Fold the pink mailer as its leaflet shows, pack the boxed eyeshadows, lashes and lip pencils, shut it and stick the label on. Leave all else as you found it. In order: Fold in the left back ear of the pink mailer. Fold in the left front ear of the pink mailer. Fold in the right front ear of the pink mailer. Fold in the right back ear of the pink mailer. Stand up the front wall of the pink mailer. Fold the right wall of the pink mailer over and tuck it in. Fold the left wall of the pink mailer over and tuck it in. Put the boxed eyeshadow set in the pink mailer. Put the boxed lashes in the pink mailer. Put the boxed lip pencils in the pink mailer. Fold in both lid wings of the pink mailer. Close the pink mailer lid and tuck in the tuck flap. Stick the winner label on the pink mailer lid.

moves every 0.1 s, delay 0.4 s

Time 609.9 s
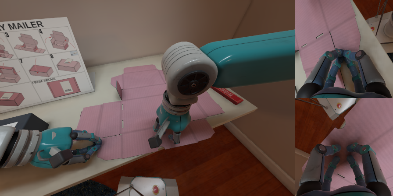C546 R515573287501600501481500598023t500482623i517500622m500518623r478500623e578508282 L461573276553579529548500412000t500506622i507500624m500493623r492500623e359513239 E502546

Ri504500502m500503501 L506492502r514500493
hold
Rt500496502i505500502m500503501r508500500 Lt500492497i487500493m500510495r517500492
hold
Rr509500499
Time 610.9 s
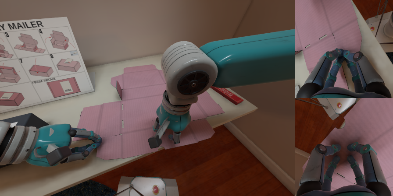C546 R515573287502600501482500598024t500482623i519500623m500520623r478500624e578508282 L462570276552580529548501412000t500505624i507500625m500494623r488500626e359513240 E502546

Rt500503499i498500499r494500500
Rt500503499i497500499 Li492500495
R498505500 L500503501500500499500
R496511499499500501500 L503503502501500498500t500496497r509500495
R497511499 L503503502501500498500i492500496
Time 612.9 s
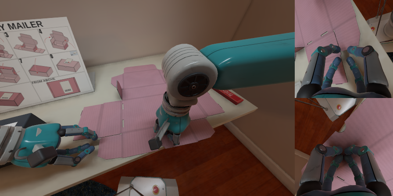C546 R515574286500600500480500598013t500486620i512500620m500512620r488500620e578508281 L458568275554579530548500412024t500519623i519500623m500481623r482500623e355508237 E502546

R501508500t500488504i509500503m500509503r491500503 L497504501t500496500i494500499m500504500r505500500
R505505501t500487504m500509503r491500503 Li495500500
R506505501t500487504i508500503m500508503r491500503 L498504501t500496500i496500500r505500500
Ri506500502 L498504500t500496500i496500500m500504500r505500500
Ri503500502m500504502r495500502 L498504500t500496500i495500500m500504500r505500500
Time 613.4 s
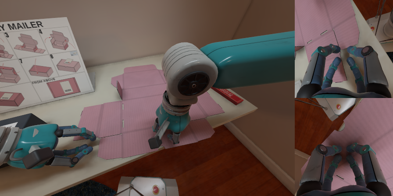C546 R514574286500600500480500598019t500484622i517500622m500517622r484500622e578508281 L457568275554579530548500413024t500518623i519500623m500482623r482500623e355508236 E502546

Rt500494502i502500501m500503501r497500501 Lt500496500i495500500m500504500r505500500
Rt500495502i501500501m500502501 L498504501t500496500i495500500m500504500r506500500
Rt500497501m500501501r499500501 Lt500496500i495500500m500504500r506500500
Ri499500500 L498504500t500496500i495500500m500505500r506500500
Rt500498501m500500501r500500501 L498505500t500495500i494500500m500505500
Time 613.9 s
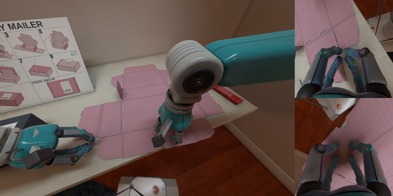C546 R516573287499600500481500598032t500477624i523500624m500523624r478500624e580507281 L457568275554579530548500412014t500513623i513500623m500486623r488500623e355508236 E502546

Rt500499500i498500499m500499500 L500511501t500495500m500505500e521527512
R500507499t500500501i497500499r501500500 L504520501t500494499m500506499e526536507
Rt500501500m500498499r502500500 L505519501t500494497i491500495m500508496r509500495e527535507
Ri498500499 L502511501t500493497i490500495m500509496r510500495e523526511
Rt500502499m500498499r502500499 L499506501e520521513
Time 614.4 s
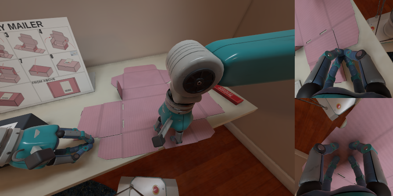C546 R516573287499600500481500598032t500477625i523500625m500522625r477500624e580507281 L457569275554579530548500412004t500509624i507500624m500491624r493500625e355509236 E502546

Rm500498499r502500499 Lt500493496
Rt500502499r502500499 Lt500494496r507500496
Rt500502500r502500500 Lm500508495
Rt500503500r502500500 Li491500495
R497507500m500499500 L503505502
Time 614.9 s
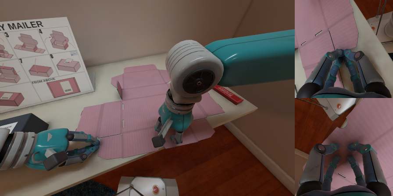C546 R516573287500600500481500598029t500478624i520500623m500521624r479500624e580507281 L459573275554579530548500413002t500508625i506500625m500492625r495500624e358514233 E502546

R495510499 L509505504t500495497m500508496r506500496
R494511499t500503500 L509504504t500495496i490500494m500509495r508500495
L507505504t500486490i475500482m500524483r523500483
Lt500482488i470500479m500527480r532500481
Rm500501501 Lt500486492i477500486m500521486r528500488
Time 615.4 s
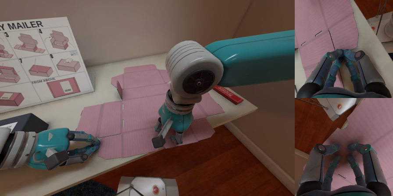C546 R516573286500600500481501598026t500480624i520500623m500519623r481500623e580508281 L460573276554579530549501413002t500507624i506500625m500492624r495500624e359515233 E502546

Rt500499500 Lt500490495i483500491m500514492r520500493
Ri501500501 L506504503t500493497i488500494m500510495r514500495
L507503503r514500494
Rm500502501 L507499503r515500493
Rt500498501 L507494503t500491496r516500492
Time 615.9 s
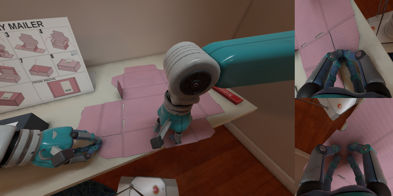C546 R516573286501600500480500598022t500482623i519500623m500518623r481500623e579508282 L461573276553580530548501413000t500506622i505500625m500494623r495500625e360516235 E502546

L506494503r518500492
Ri502500502 L505497502
Rm500503502
Rt500497501i503500502 Lt500495497i490500495m500507496r516500493
Lt500496497i491500495
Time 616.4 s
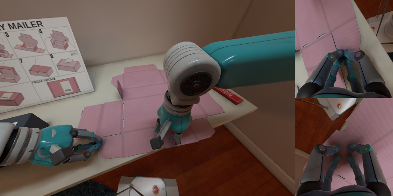C546 R516573286501600500481500598022t500482623i518500622m500518623r480500623e579508281 L462571276552580530549501413000t500507624i506500625m500493624r491500629e360516235 E502546

R496511499m500504502 L508495502500502497500m500506496
R494512498i504500502r502500501 L512488503500504497500
R493512498t500497502i505500502 L516483504500504497500i491500496m500506497
R494512498m500505502 L521481504500504497500
Rr504500501 L526481505500504496500t500496498
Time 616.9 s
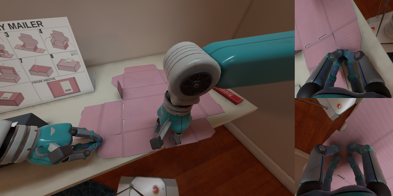C546 R515573286501600501481500598023t500482623i518500623m500518623r480500623e579508281 L462570276552580530549501413000t500506624i506500626m500493624r490500629e360516236 E502546

Rt500497501i506500502r505500500 L527486506500503498500i492500495m500506497
L522491506500502499500r509500492
Rt500496501m500505501r505500500 L522496505500503499500i493500495m500506497
R500513499r506500500 L523502506500503499500
R504513499i506500502 L523507506500503499500t500497498m500505497
